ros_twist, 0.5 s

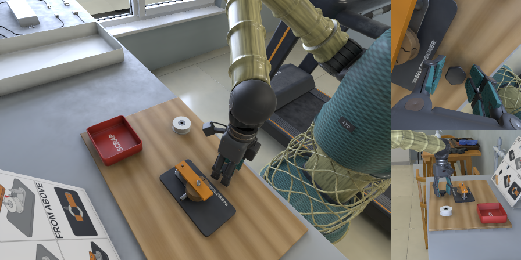R 711 12 886, 1 -1 -100, -88 -48 0, 52. Camera 980 260 1397, -36 -58 -73, -90 43 10

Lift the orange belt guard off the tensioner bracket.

twist: {linear: {x: 0.003, y: -0.001, z: 0.084}, angular: {x: 0.00, y: 0.00, z: -0.05}}
gripper: {position: 0.052}
